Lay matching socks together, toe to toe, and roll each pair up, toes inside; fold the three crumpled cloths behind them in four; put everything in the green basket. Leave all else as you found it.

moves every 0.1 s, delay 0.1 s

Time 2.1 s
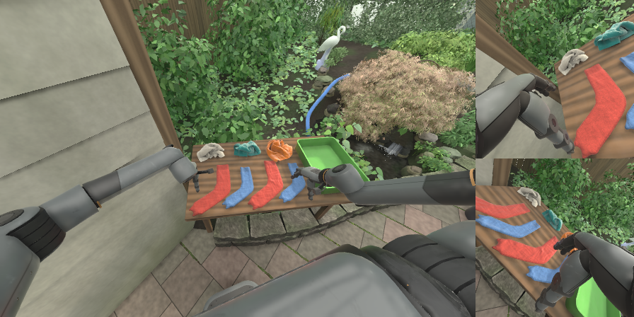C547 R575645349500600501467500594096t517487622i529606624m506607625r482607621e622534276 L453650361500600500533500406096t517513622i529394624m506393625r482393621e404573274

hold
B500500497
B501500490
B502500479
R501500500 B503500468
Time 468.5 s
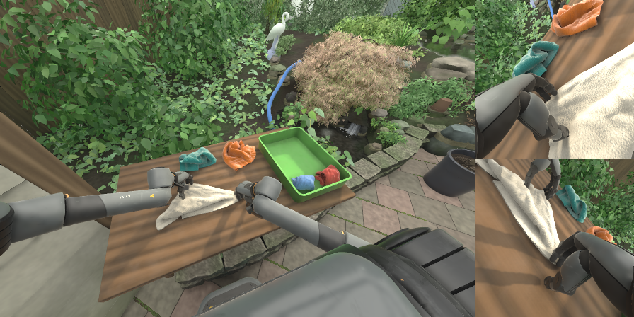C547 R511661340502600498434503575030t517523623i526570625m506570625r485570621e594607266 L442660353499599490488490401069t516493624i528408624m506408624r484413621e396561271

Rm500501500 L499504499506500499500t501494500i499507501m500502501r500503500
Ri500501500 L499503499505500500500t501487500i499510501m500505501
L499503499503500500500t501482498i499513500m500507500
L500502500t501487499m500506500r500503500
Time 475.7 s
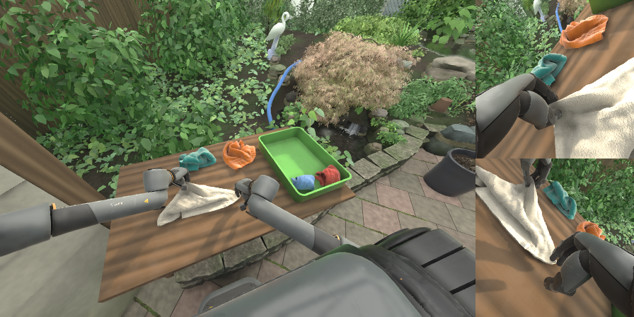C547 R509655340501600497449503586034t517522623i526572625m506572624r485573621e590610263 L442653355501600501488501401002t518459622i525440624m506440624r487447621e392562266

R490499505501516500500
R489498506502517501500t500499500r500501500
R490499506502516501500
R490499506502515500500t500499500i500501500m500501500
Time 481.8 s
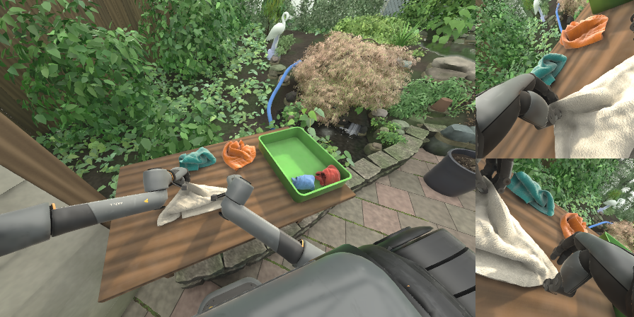C547 R498654346500600502488498599041t517518623i526576625m506576625r485576621e569619263 L442653355501600501488501401002t518459622i525440624m506440624r487447621e392562266

R499499499t500496500
hold
hold
hold
R496501499500498500500
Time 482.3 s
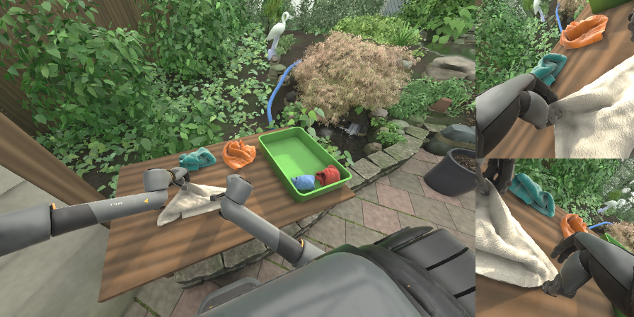C547 R497653346500600502488498599049t516514623i527580625m506580625r484580621e568619263 L442653355501600501488501401002t518459622i525440624m506440624r487447621e392562266

R492503498499496500500
R491505498499496500500
R492505498500497500500
R495506499500498500500
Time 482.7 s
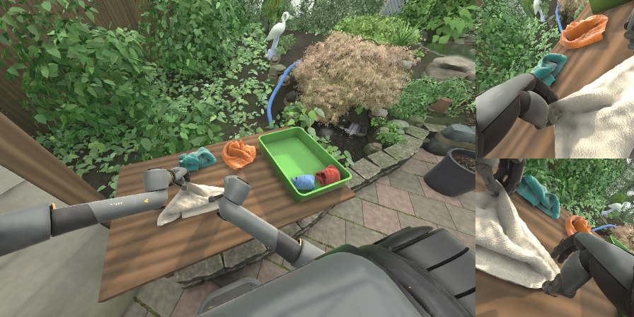C547 R494655345500600501483499599049t516514623i527580625m506580625r484580621e568619264 L442653355501600501488501401002t518459622i525440624m506440624r487447621e392562266

R498507499
R500508499
R500508500
R500508500
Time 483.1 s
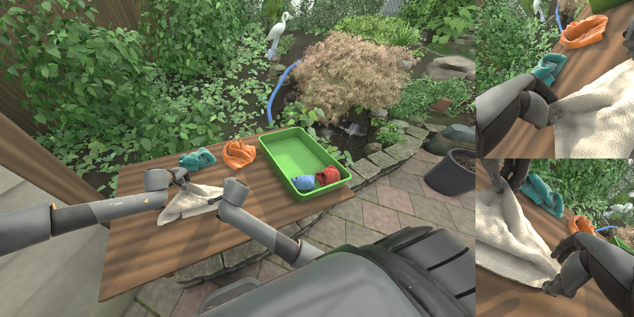C547 R493658345500600501482499598049t516514623i527580625m506580625r484580621e567619264 L442653355501600501488501401002t518459622i525440624m506440624r487447621e392562266

R500508500e503499501
R500506500
R501504500
R501503500
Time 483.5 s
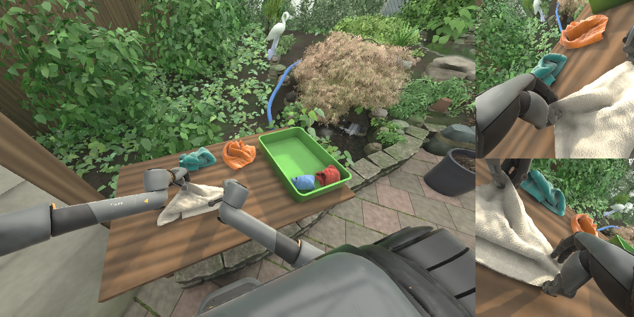C547 R493661345500600501482499598049t516514623i527580625m506580625r484580621e568619264 L442653355501600501488501401002t518459622i525440624m506440624r487447621e392562266

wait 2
Rt500504500i500498500m500499500r500495500
R501502500500500500500t501510499i500495499m500497499r501494500
Rt501517498i499491499m500495499
Rt502520496i499489498m500494499r500496500
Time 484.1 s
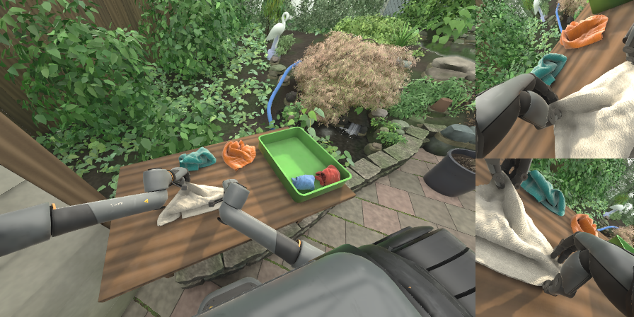C547 R493661345499600502482498598045t517517623i526579625m506579624r485577621e568619264 L442653355501600501488501401002t518459622i525440624m506440624r487447621e392562266

R500502500500500500500t501516497i499490499m500494500r500496500
R500502500501500500500t501512498i499491499m500494500r500495500
Rt500507499i499493500m500494500r500495500
Rt500505499i500494499m500494499r501494500
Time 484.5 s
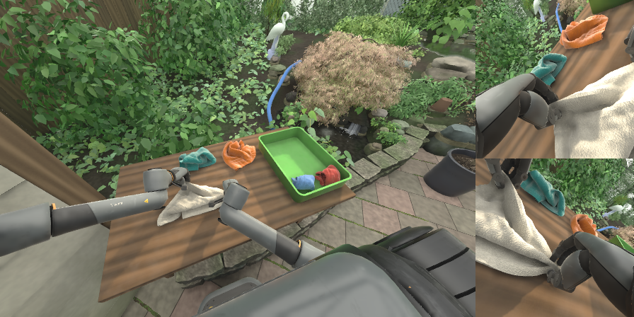C547 R493661346499600503482497598016t518537620i525567623m506572624r485571621e568619264 L442653355501600501488501401002t518459622i525440624m506440624r487447621e392562266

R501501500t500502500m500495500r501494500
R501501500501500500500t500500501m500496500r500495500
Rt500499501i500498500
Rt500501500i500497500m500498500r500497500
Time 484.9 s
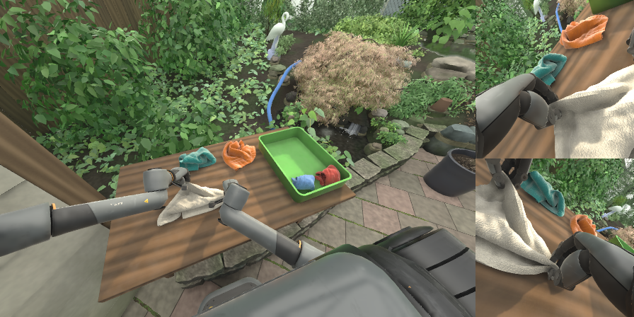C547 R493661346499600504482496598009t518539620i525563623m506566623r486565621e569619263 L442653355501600501488501401002t518459622i525440624m506440624r487447621e392562266

R500501501t500505498i500495499m500497499
Rt500507498i499494499m500496500r500497500
Rt501509497i499493498m500496499
R501501500501500500500m500496499
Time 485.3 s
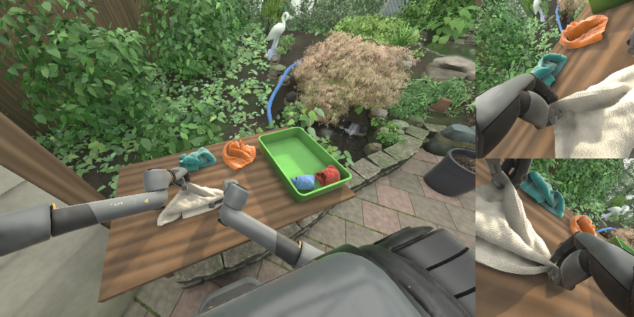C547 R493661346499600504482496598007t518540621i525562623m506564623r486561621e569619263 L442653355501600501488501401002t518459622i525440624m506440624r487447621e392562266

Rt501509497i499493498m500496499r500499500
Rt500507498r500499500
Rt500506498i500494499
Rt500505499m500498500r500499500
Rr500498500
Rt501512496i499491498m500495499
Rt501515494i499489496m500494498
Rt502517493i499487496m500493498r500499500
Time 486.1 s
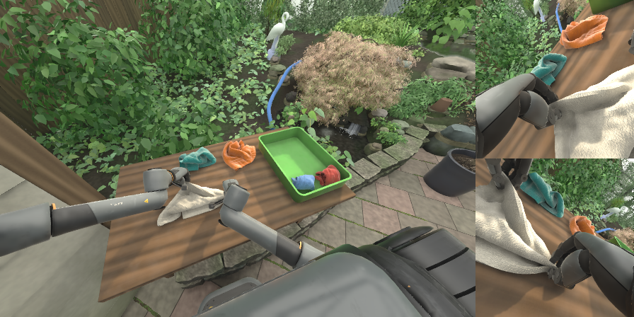C547 R493661346499600505482495598004t518540621i525561624m506561624r486558621e569619263 L442653355501600501488501401002t518459622i525440624m506440624r487447621e392562266

Rt502518493r500498500
Ri499487496
Rt502518492i499486495m500493497
Rt502518492i499485495r500499500
Rr500499500
hold
Rt502519492
Rr500499500
Rm500493497
hold
Rt502519491
Ri499485494
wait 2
R500500500
R500497500499499499500
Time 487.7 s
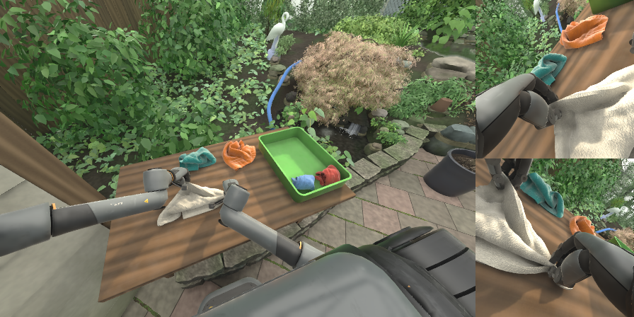C547 R493661346499600505482495598002t518541622i525561625m506560624r487555621e569619263 L442653355501600501488501401002t518459622i525440624m506440624r487447621e392562266

R499493501499498499500
R499490501499497500500
R499489501499497500500
R499489501499497500500
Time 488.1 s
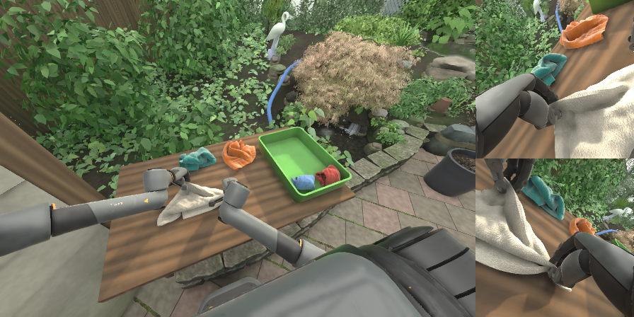C547 R493658346499600504478496598002t518541622i525561624m506560624r487555621e569619264 L442653355501600501488501401002t518459622i525440624m506440624r487447621e392562266

R498489501499498500500
R498489501499498500500
R498491501499498500500
R499493500499498499500
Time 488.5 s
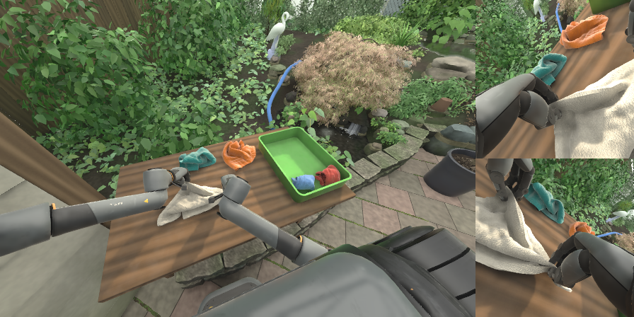C547 R492654346499600502475498597002t518541622i525561624m506559624r487555621e569618266 L442653355501600501488501401002t518459622i525440624m506440624r487447621e392562266

hold
hold
hold
R500496501500499500500 L500495499500499500500
R500491502500497500500 L500491497500498500500
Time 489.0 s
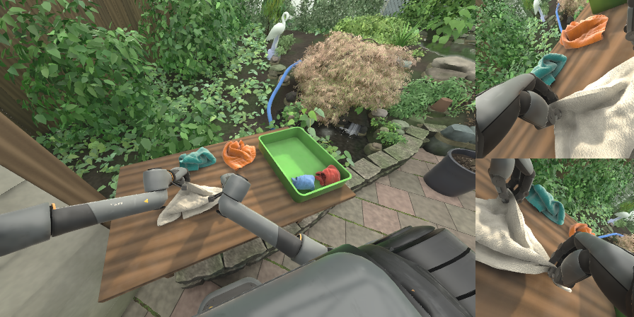C547 R492652346500600501474499597002t518541622i525561624m506559624r487555621e569618267 L442653355501600501488501401002t518459622i525440624m506440624r487447621e392562266

R500487503500496500500 L499487496500498500500e496491498
R499485504500496500500m500493498 L498485496500497500500e495486498
R499484504500496500500 L498483495499496500500e495487497
R499483504499496500500 L498482495499496500500e495489496
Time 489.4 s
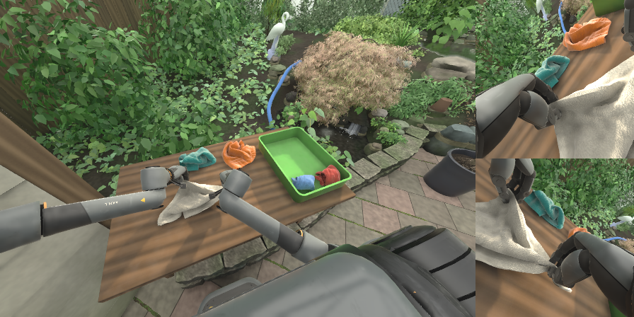C547 R492647348500600501469499595002t518541622i525561624m506559624r487555621e569618270 L442648354501600501492502400002t518459622i525440624m506440624r487447621e390559265

R499480505499495500500t502520491r500499500 L499480494499496500500e495488496
R499480505499494500500i499484494 L499479494499496500500e495487496
R499479505500494500500 L499479494499495500500e495487495
R499479504500495500500 L498479494500495500500e496487496
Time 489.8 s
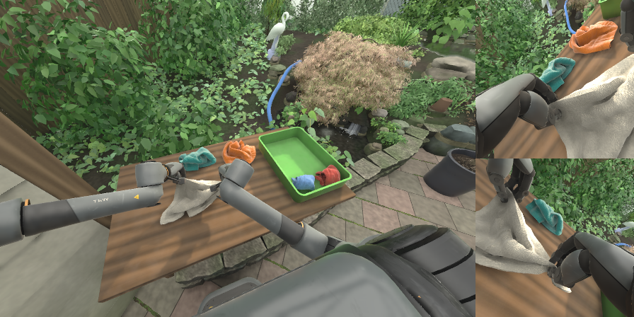C547 R491639350500600500462500593002t518541622i525561624m506558624r487554621e569617274 L441639351501600500498500400002t518459622i525440624m506440624r487447621e388553263

R499480505500495500500 L498479495500496500500
R498481505500495500500 L498481495499496500500
R498481505500494500500 L497481495499496500500
R498481505500494500500 L498481496500496500500
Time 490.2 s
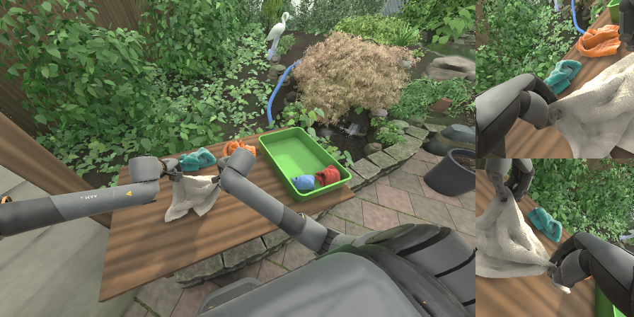C547 R491631352500600500455500589002t519541622i525561625m506558624r487554621e568615279 L440631349501600500505500400002t518459622i525440624m506440624r487447621e386548260

R498481505500495500500 L498481495500496500500
R497480505500495500500m500494497 L498481495500496500500
R497480506500494500500 L497480495500496500500
R497481506500494500500 L498480495500496500500
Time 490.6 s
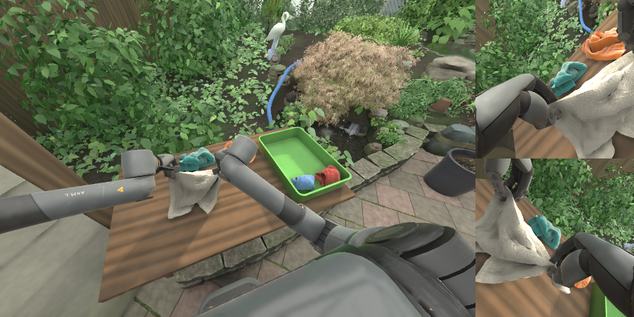C547 R489622354500600500448500585002t519541622i525561625m506558624r487554621e567613285 L439622347501600500512500401002t517459622i525440624m506440624r487447621e384544258

R497480506500494500500 L498480496500496500500
R498480505500494500500 L498481496499496500500e499487496
R498481505500494500500e498493516 L497481496499496500500e499486496
R498481505500495500500 L498481496500496500500e499488496
